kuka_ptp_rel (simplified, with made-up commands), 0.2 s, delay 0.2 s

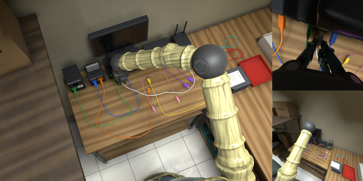R joints 129 3 30 94 -40 -43 47, 788 11 65, 8 0 -100, 1 -100 0, 15. Torso joints 534. Camera 206 136 1320, 36 -13 -92, -36 -93 -1

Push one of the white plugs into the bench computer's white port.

PTP_REL {A1 -0.70, A2 -0.05, A3 0.04, A4 -1.39, A5 0.22, A6 -0.61, A7 -0.70}
GRIP(0.1)
